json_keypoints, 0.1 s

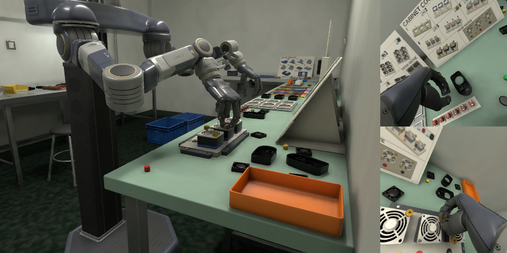R 511 -53 68, 0 1 -100, 93 -36 -1, 5, tips 9 37 123, 23 54 124, 7 60 125, -10 40 60, -21 40 55. L 450 406 98, 0 -1 -100, -100 0 0, 22, tips 16 -28 125, 24 -65 125, 6 -65 125, -10 -40 66, -22 -40 59. Base. Camera 774 -791 267, -45 85 -26, 88 47 0
{"right": {"points": [511.9, -53.5, 188.3, 499.7, -48.2, 68.3, 523.3, -57.2, 68.2], "thumb": [9.3, 36.6, 122.9], "index": [23.3, 54.0, 124.1], "middle": [6.6, 59.6, 124.9], "ring": [-9.8, 40.0, 60.5], "little": [-21.1, 39.7, 54.8]}, "left": {"points": [450.0, 406.7, 217.7, 428.9, 406.0, 97.7, 471.2, 406.1, 97.7], "thumb": [15.6, -28.1, 124.7], "index": [23.7, -65.4, 125.3], "middle": [6.3, -65.4, 124.8], "ring": [-9.8, -40.2, 66.1], "little": [-21.6, -39.6, 59.4]}, "base": [0.0, 0.0, 0.000]}

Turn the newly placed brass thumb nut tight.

{"right": {"points": [511.8, -54.5, 188.9, 502.2, -50.2, 68.9, 520.6, -58.1, 68.8], "thumb": [18.6, 56.2, 116.2], "index": [21.6, 48.5, 122.0], "middle": [5.6, 47.6, 119.9], "ring": [-9.9, 41.0, 57.5], "little": [-20.9, 40.0, 53.4]}, "left": {"points": [449.6, 405.7, 218.1, 428.7, 405.2, 98.1, 470.6, 405.3, 98.1], "thumb": [15.5, -28.2, 124.7], "index": [23.7, -65.3, 125.3], "middle": [6.3, -65.6, 124.9], "ring": [-9.8, -40.1, 65.6], "little": [-21.0, -39.6, 58.9]}, "base": [-0.1, 0.1, 0.000]}
